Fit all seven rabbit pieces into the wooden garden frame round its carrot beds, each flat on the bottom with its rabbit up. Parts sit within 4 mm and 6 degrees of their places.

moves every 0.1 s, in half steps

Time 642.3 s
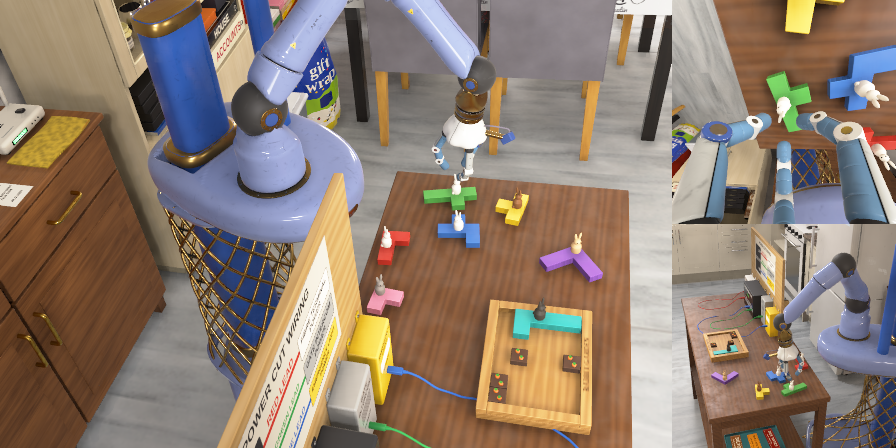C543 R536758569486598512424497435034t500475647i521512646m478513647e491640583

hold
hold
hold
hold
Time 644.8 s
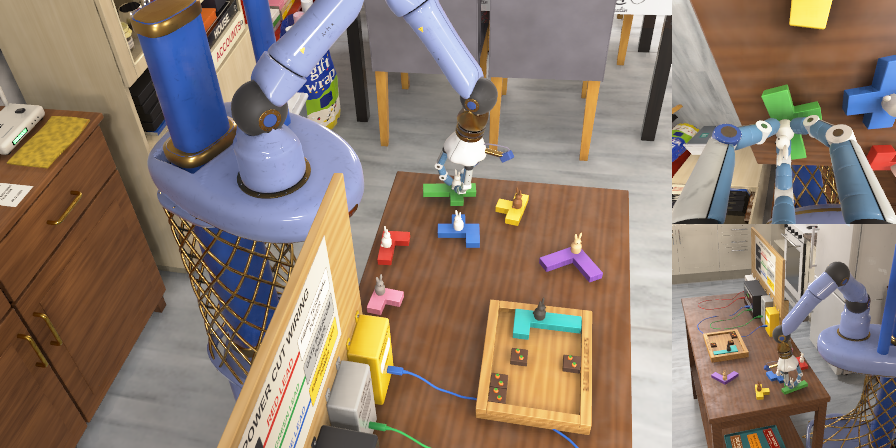C543 R536769571484598513424496435014t500486645i513509645m487507645e497646584

R501460498
R500468500
R500482500
hold
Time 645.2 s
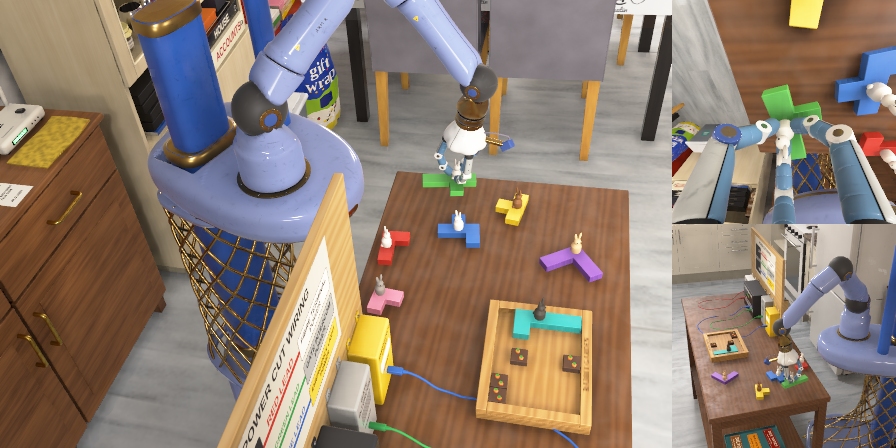C543 R536762571484598513424496435014t500486645i513509645m487507645e493642583

hold
hold
R501484489500492500500
R503464472500484500500
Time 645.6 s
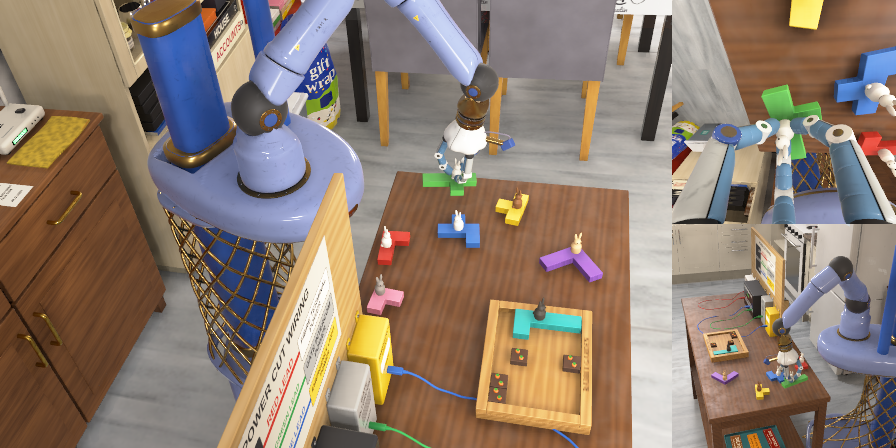C543 R536761570484598513426496433014t500486645i513509645m487507645e493642583

R504444448500470500500
R507436429500458500500
R508452419500450500500i466478469m534482470
R506476413500448500500
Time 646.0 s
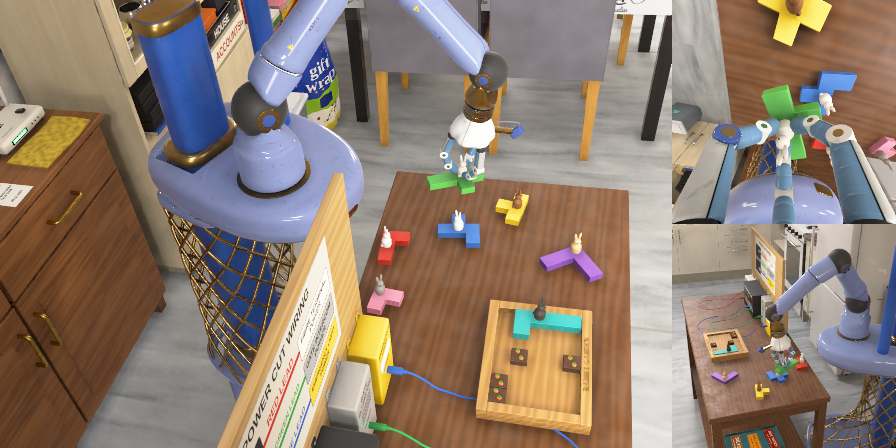C543 R537750558482598509444497417014t500486645i513509645m487507645e491637575

R510490411498446499500
R507498412498446499500
R507500412498446499500
R509500412498448499500
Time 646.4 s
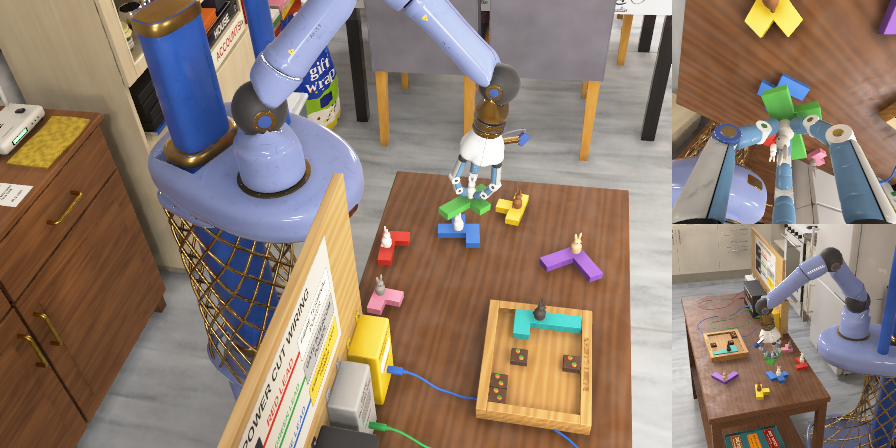C543 R540748536481598499487497401013t500486645i514508645m488507645e494638567

R508500410501446498500
R507500412501446498500
R506500413498446499500
R509500412499446497500
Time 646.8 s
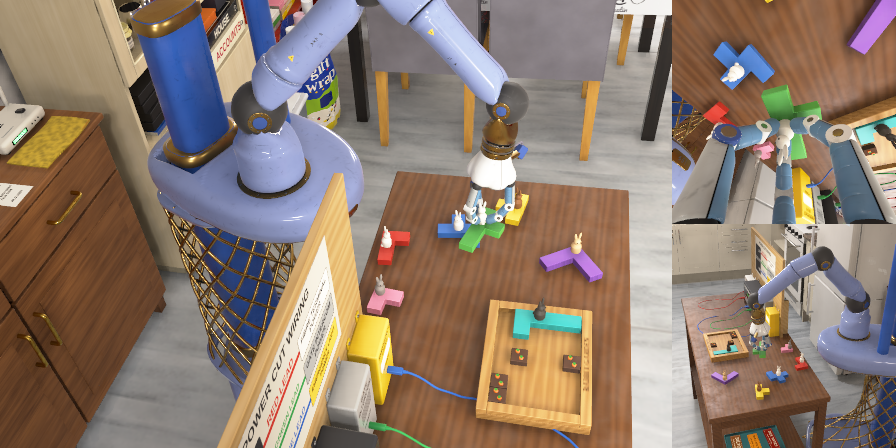C543 R542748516483598492528497404013t500486645i514508645m488507645e497639557

R507500412501448498500
R506498411499446497500
R507498412499446497500
R507500412500446500500
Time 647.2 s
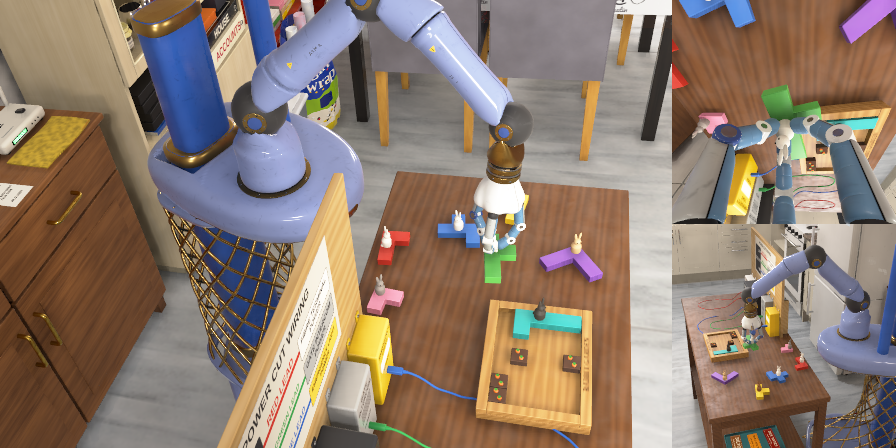C543 R544748496489599487564497423013t500486645i514508645m488507645e497641545

R507500412500446500500
R507500412501448498500
R507500412501448498500
R507500412499446497500
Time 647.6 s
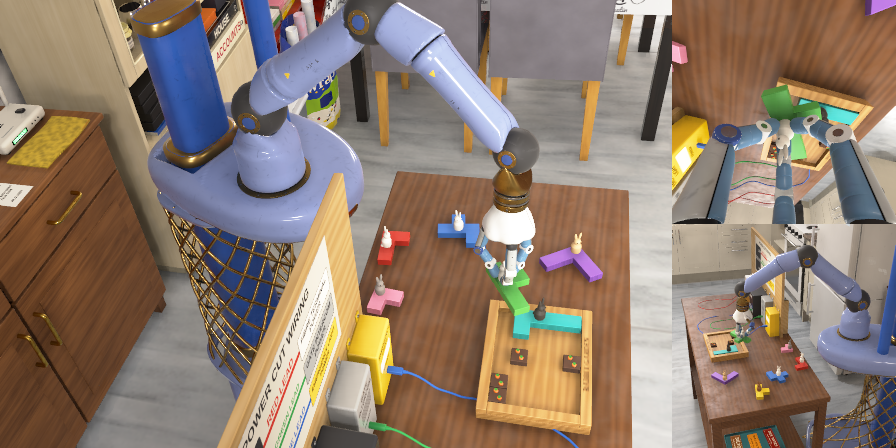C543 R546749477495599485589498454013t500486645i514508645m488507645e497645531

R507500412499446497500
R506498411501446498500
R506500411501446498500
R506502409501446498500
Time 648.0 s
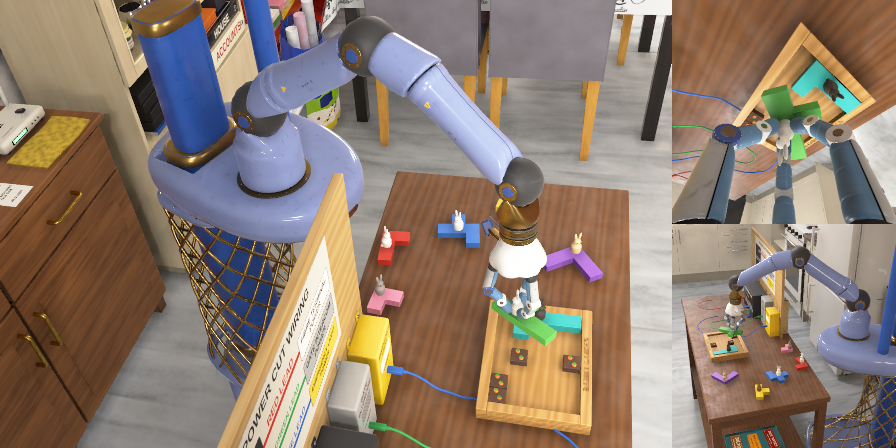C543 R548748459501599485599497489013t500486645i514508645m488507645e494651516

R507512412501448498500
R507526412501448498500
R508546414501448498500
R506556422500452500500
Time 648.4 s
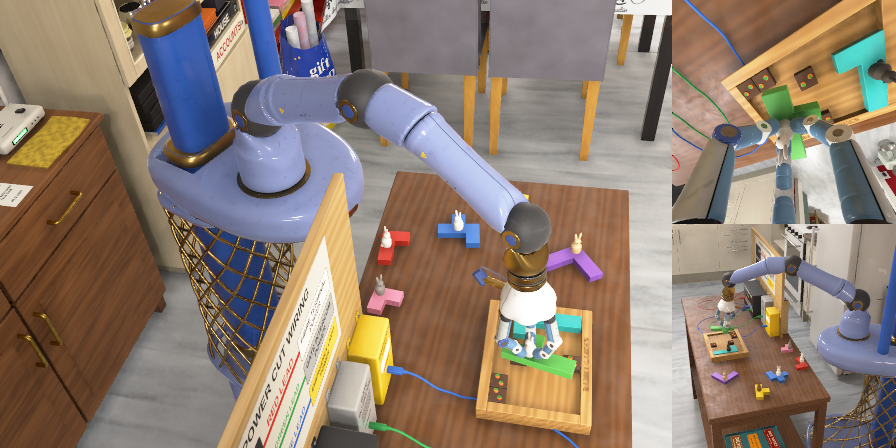C543 R550754438507599488594497533013t500486645i514508645m488507645e492668501

R505548442498464499500
R505532464499478497500
R504514484499490497500
Ri466477469m534482471
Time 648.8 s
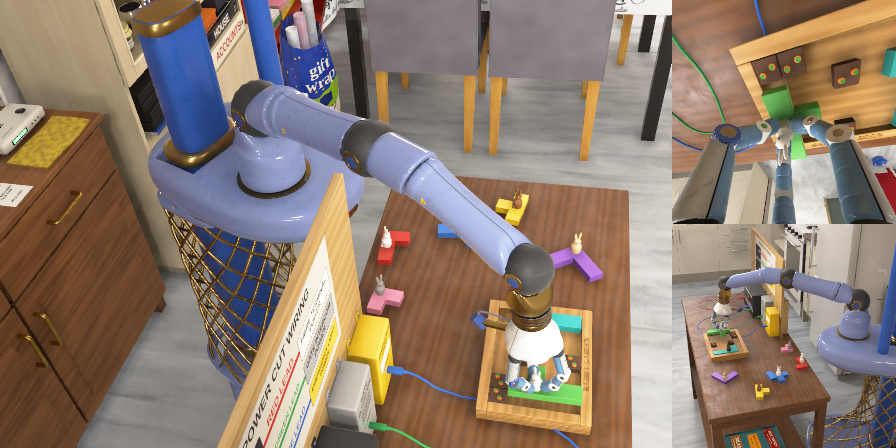C543 R551761429510599490587496550013t500486645i514508645m488507645e492684494

R500500500
hold
hold
R500502500
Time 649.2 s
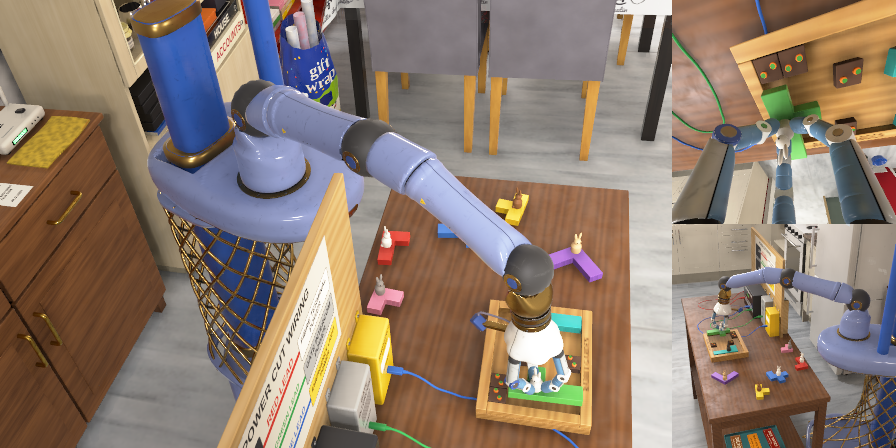C543 R551762429510599490586496550013t500486645i514508645m488507645e492683494

R496506498500502500500
R495508497
R496508498
R500508500
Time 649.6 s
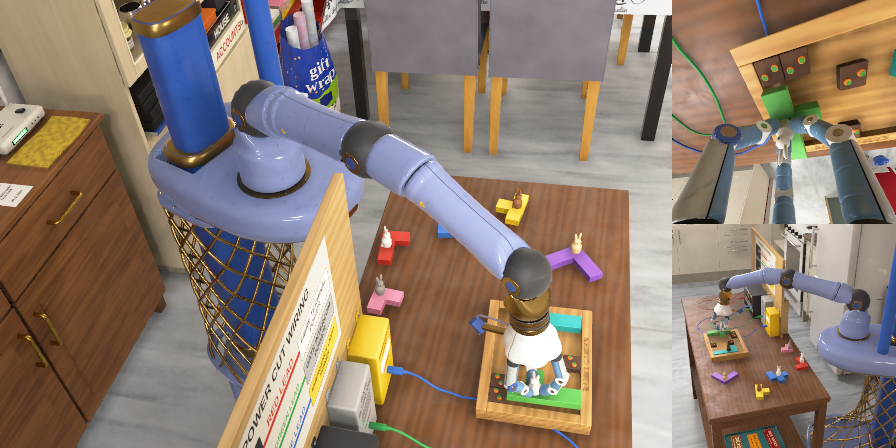C543 R551763428510599490587496549013t500486645i514508645m488507645e491684494

R500510500
R500508500
R500508500
R500508500
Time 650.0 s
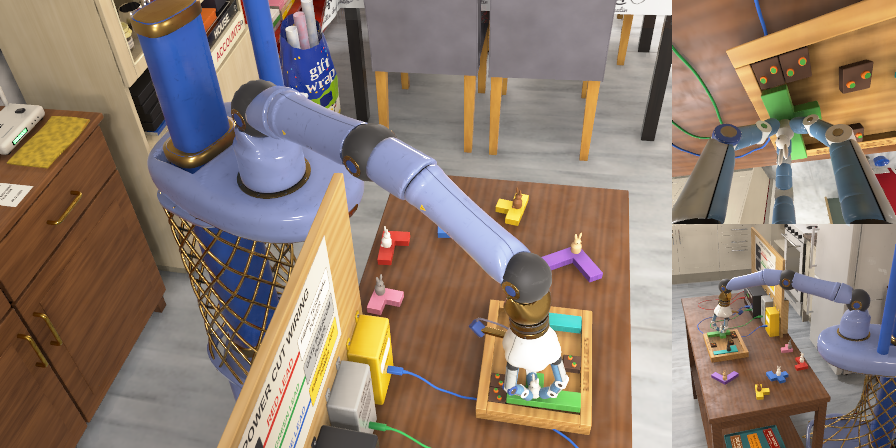C543 R551765428510599490587496550013t500486645i514508645m488507645e492685494

R500508500
R498508499
R498508499
R499508497
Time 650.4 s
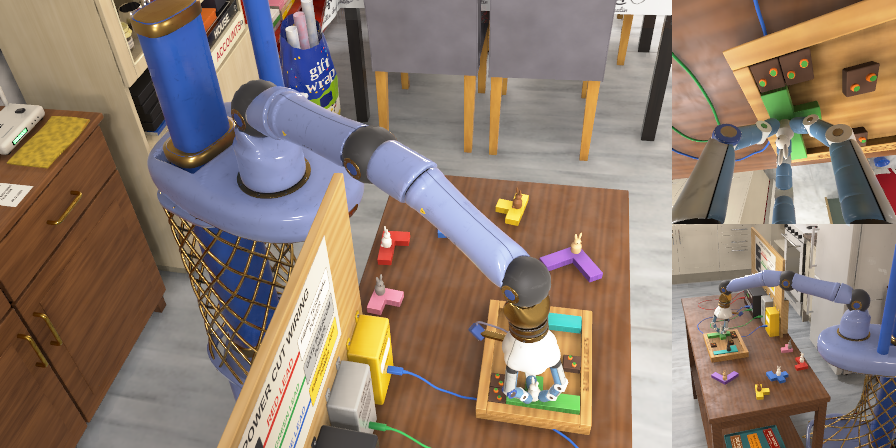C543 R550767428510599490587496550013t500486645i514508645m488507645e492686493

R501508498
R500506500
hold
hold
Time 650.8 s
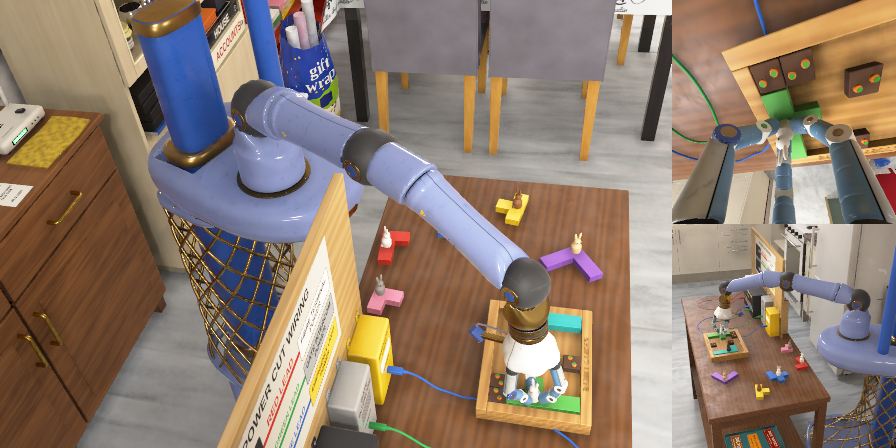C543 R550768428510599490587496550014t500486645i514508645m488507645e492687493

hold
R500502500t500518490i477484483m522488485
Rt500503498i495497498m504498498
R500500500t500499500i501500500m499500500
Rt500499500i501500500m499501500
Rt500499500i501501500m499501500
Rt500498500i501501500m499501500
Rt500493500i505503500m494503500
R502496501t500492501i507504501m494504501
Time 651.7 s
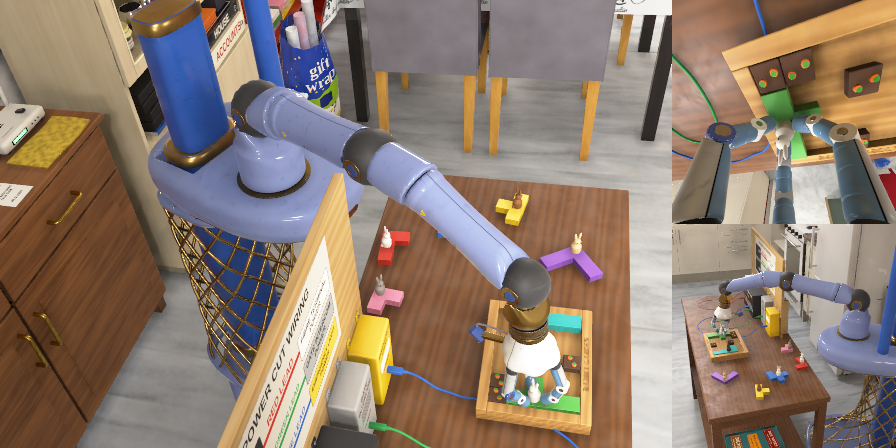C543 R550768428510599490587496550025t500479645i518511645m483510645e492687493

R502482501i508504501m495503501
R499466502498500499500i504502501m497502501
R491444513494504495500i501500501
R484428530490510488500i499499500
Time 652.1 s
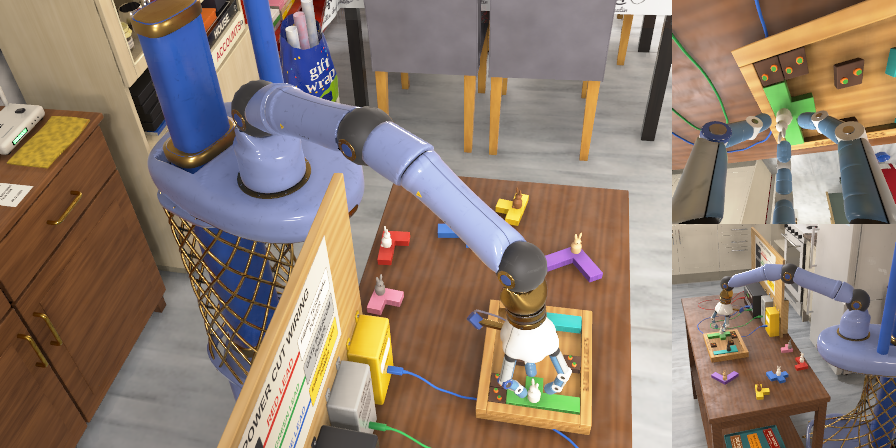C543 R550759429513598486588495548035t500475646i523513647m479512646e490677495

R473438552489516483500e468352553
R466460566486520479500
R457478579485522477500
R449490595489526474500
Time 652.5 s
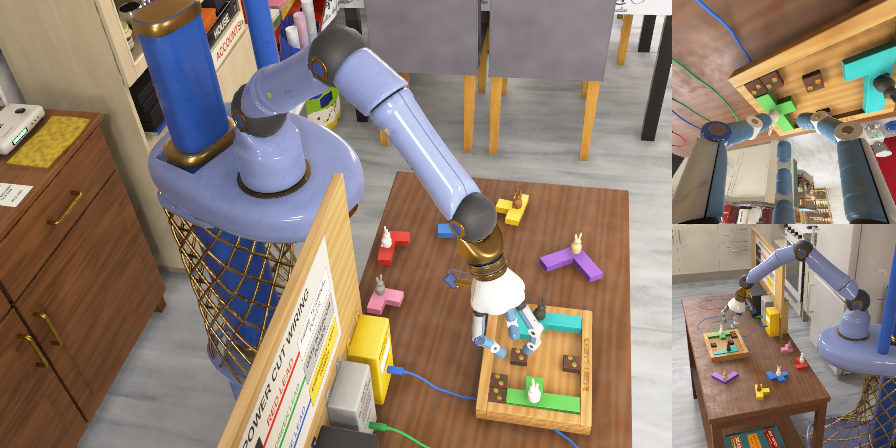C543 R544751442525593474592486537035t500475646i522513646m479513646e482648508

R442498603495530475500
R444502604501530480500
R444504604508530484500
R444504604514528487500
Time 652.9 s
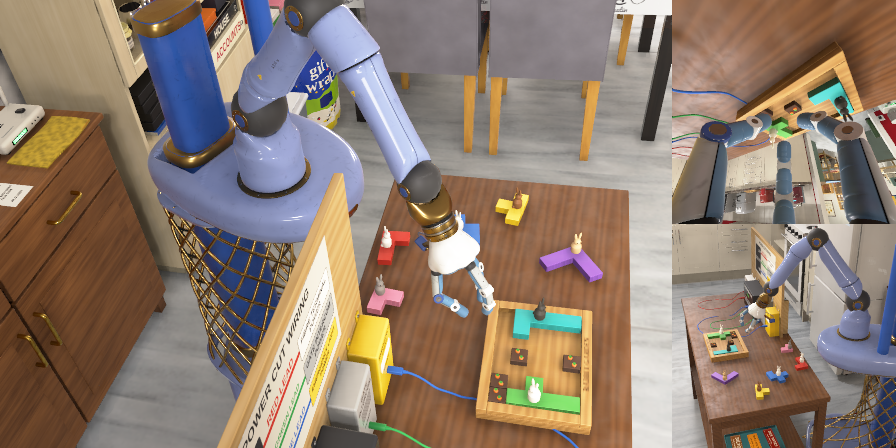C543 R530750466534588466594468512035t500475646i522513646m479513646e474632521

R445502602518528491500
R447502603522528496500
R448502601526528502500
R448502601533530510500
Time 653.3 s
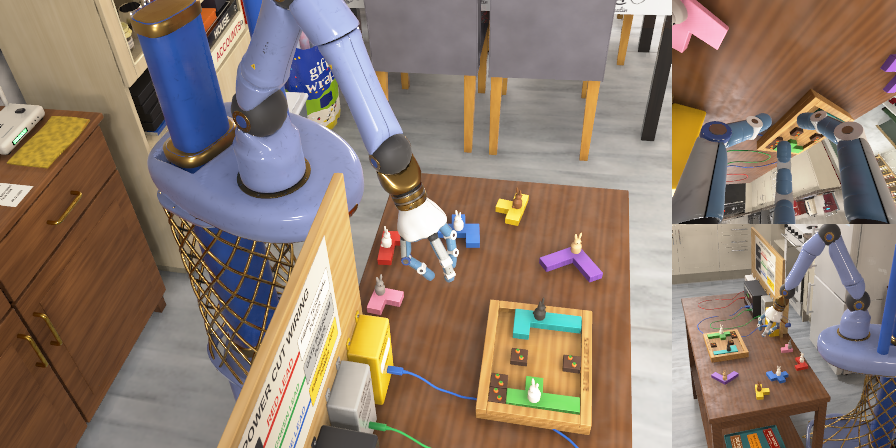C543 R517750488530592474593466486035t500475646i522513646m479513646e468625532

R451502600538530517500
R451502600541530526500
R451502599541532530500
R450504598539532529500
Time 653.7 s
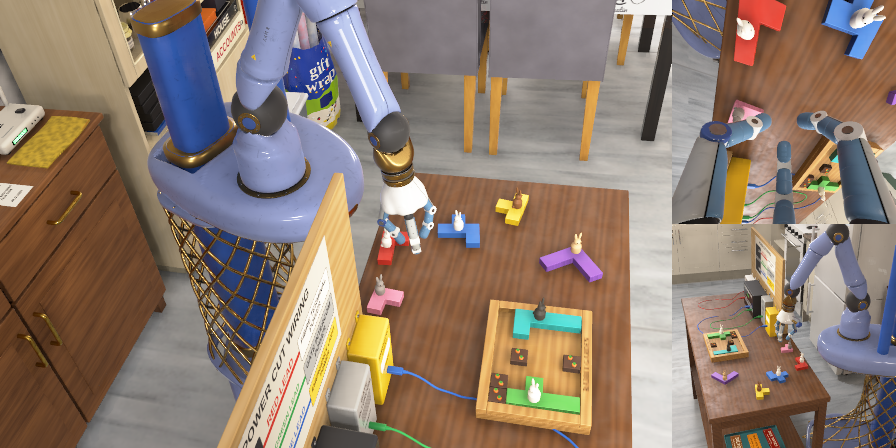C543 R506751511510599496590489458035t500475646i522513646m479513646e467621544

R450514598534530526500
R451528594530530520500
R459534580522526514500
R470530554515518510500
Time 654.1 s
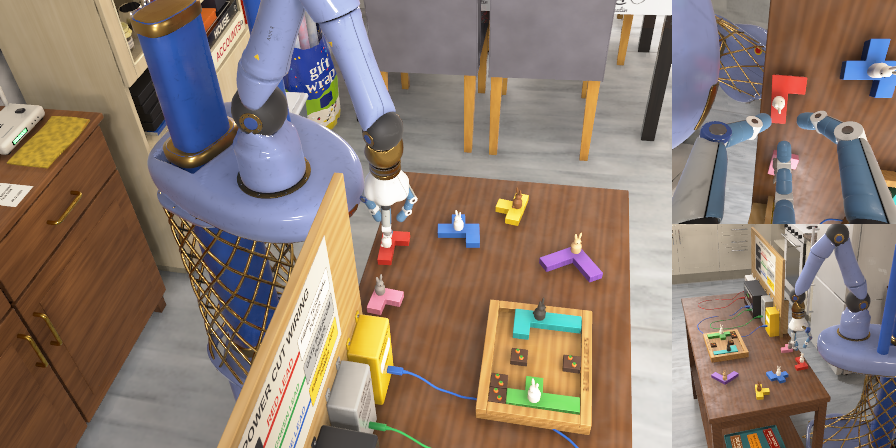C543 R496756528499599512580508441035t500475646i522513646m479513646e468622546

R484520532511510505500
R494508512
hold
R500500500
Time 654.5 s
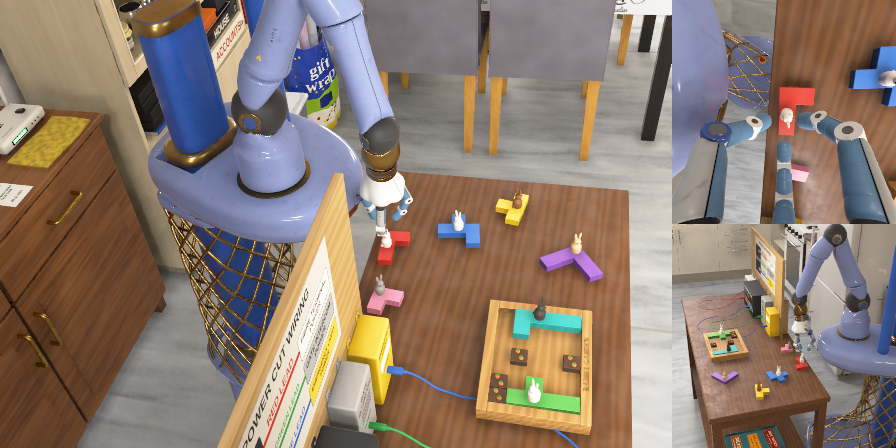C543 R494758532497599516577512438035t500475646i522513646m479513646e470623545

hold
hold
hold
R500514500502500501500
R500530500
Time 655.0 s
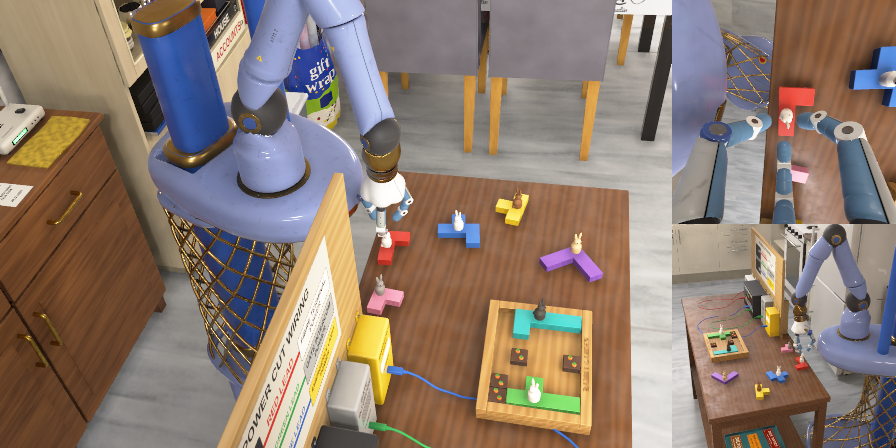C543 R494760532497598517577513438035t500475646i522513646m479513646e472624544

R503544499
R500550500
R500544500
R500532500500500500500
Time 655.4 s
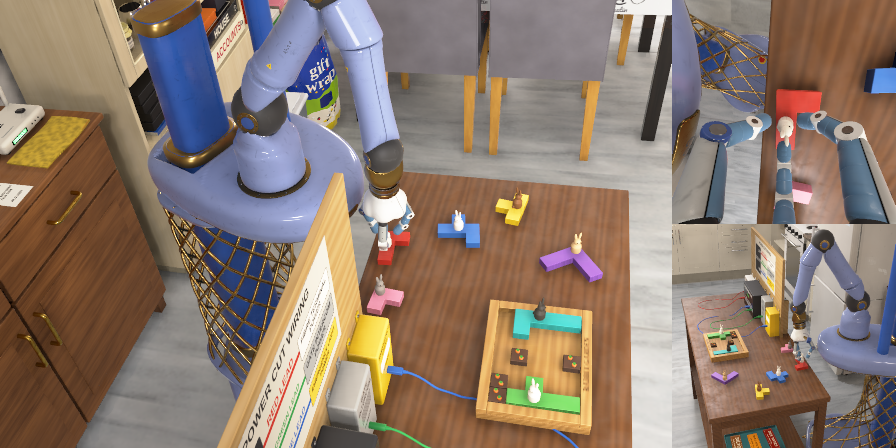C543 R494769532496598517577514438035t500475646i522513646m479513646e481630537

R499520502
R499512502
hold
R500502500
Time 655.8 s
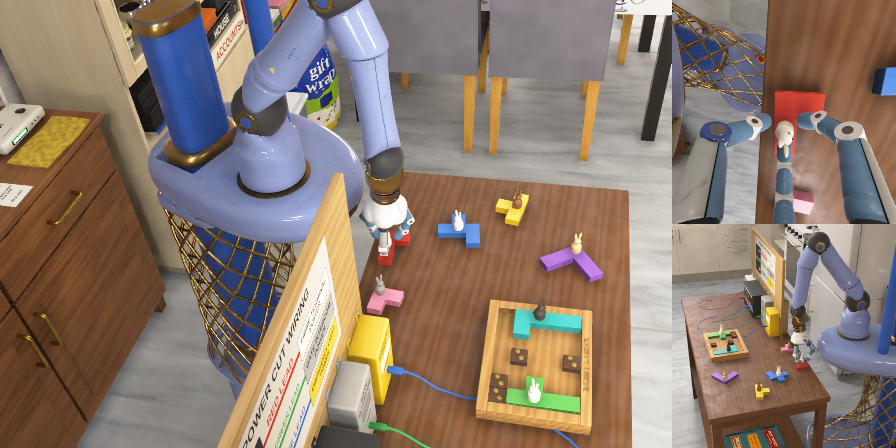C543 R494773532496598517577514438034t500475646i522513646m479512646e483632534

Rm498500501
Rm498501501
Rt500502500i498499500m501500501
Rt500508500i493496500m506497501
Rt500511500i490495500m509495500
Rt500503499i496498499m503498499
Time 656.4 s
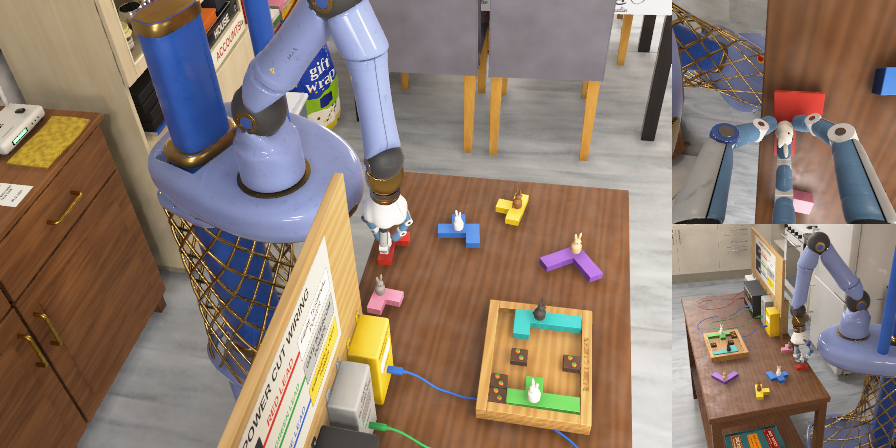C543 R494773532496598517577514438019t500483646i516509647m485509646e483632534

Rt500512494i483491491m516491491
Rt500523486i472484479m528484479
R500498500t500529481i465480469m535480469
R500490500m534480470
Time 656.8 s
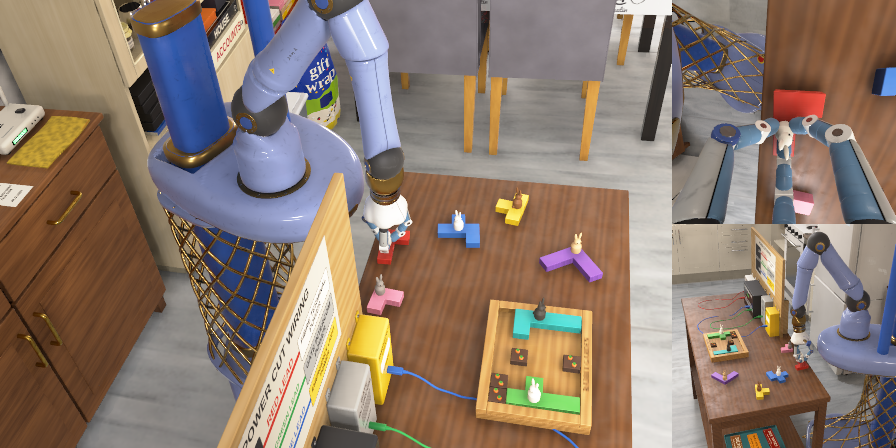C543 R494773532496598517577514438014t500486644i513507645m487507644e483632534

R500480500i466481471
R498468499
R500460500
R500462500
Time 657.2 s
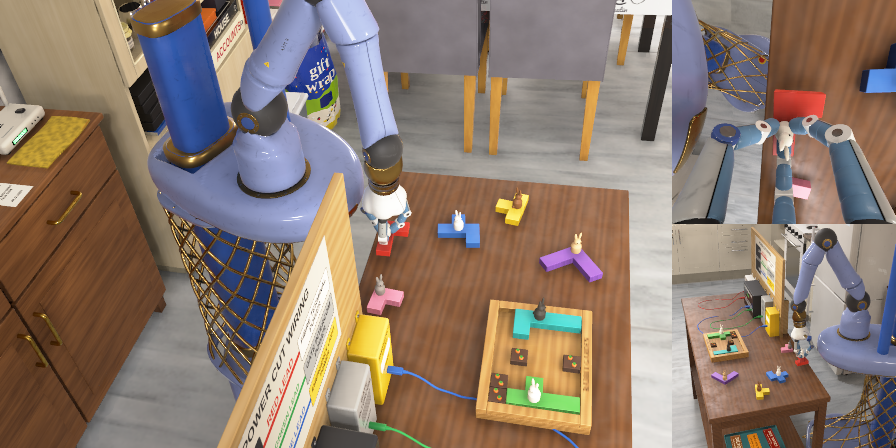C543 R494765532497598517577513438014t500486644i513508645m487507644e478628539

R500470500
R501484498
R500494500
hold
hold
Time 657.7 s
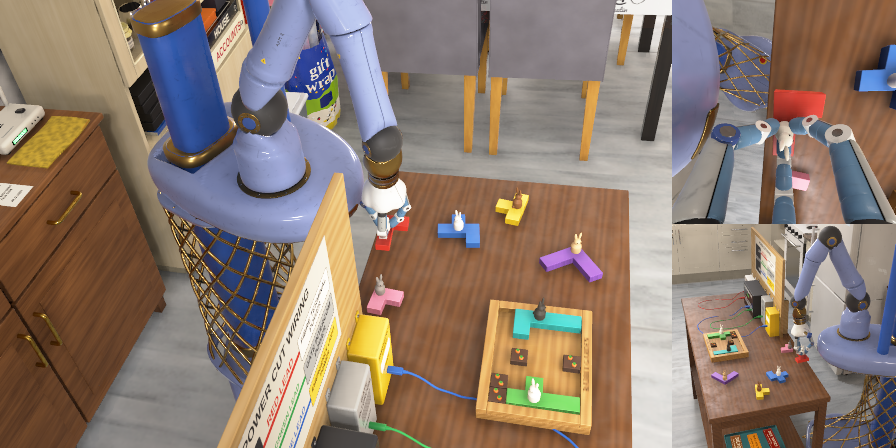C543 R494762532496598517577514438014t500486644i513508645m487507644e475625542

R510484489500506500500
R524464474500516500500
R543440457500528500500
R561426439498538499500
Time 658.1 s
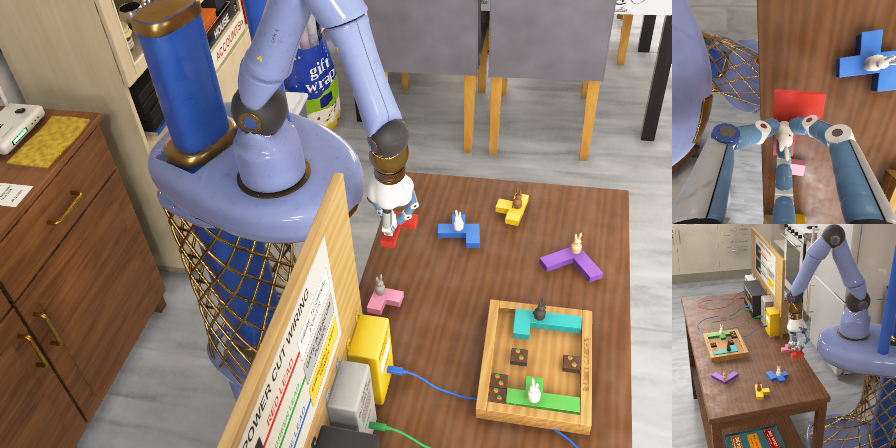C543 R499755527499598518569514429014t500486644i513508645m487507644e471623544

R572436429498546499500e502500510
R578456423497550501500
R578480423497550501500
R578494423498550499500
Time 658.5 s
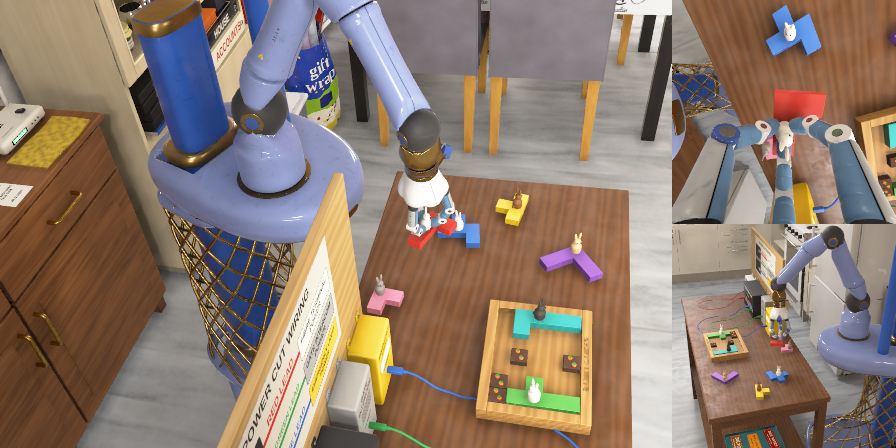C543 R514745513503599516544513411014t500486644i513508645m487507644e475625544

R578500423498550499500
R578502423496550498500
R579502421496550498500
R578502423496550498500
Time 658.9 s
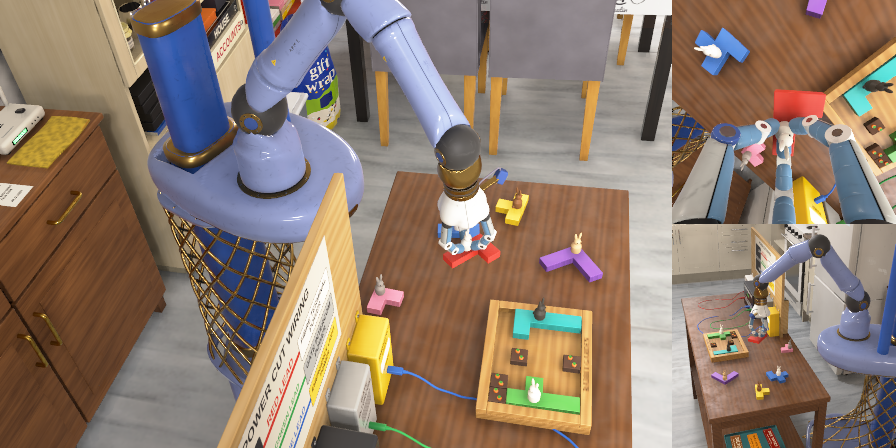C543 R534744495509599512503512401014t500486644i513508645m487507645e488635539

R578502423496550498500
R577502425496550498500
R578504423498552499500
R578506423498550499500
